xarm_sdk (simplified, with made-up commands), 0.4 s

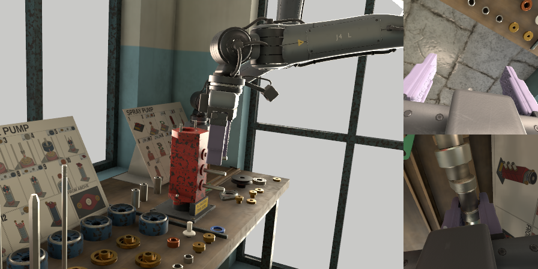R 312 -429 96, 6 1 -100, 95 -30 6, 25. L 200 276 274, 5 7 -100, -7 -100 -7, 94. Base. Camera 174 1028 452, 8 -98 -18, -99 -9 7
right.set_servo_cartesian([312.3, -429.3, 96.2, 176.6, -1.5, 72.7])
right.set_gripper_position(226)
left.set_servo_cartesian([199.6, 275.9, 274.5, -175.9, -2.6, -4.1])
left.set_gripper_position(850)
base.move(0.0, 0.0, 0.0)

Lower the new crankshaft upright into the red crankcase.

right.set_servo_cartesian([300.1, -382.5, 189.5, 160.6, -12.4, 66.9])
right.set_gripper_position(0)
left.set_servo_cartesian([198.8, 275.6, 273.9, -175.9, -2.6, -4.1])
base.move(0.0, 0.1, 0.0)
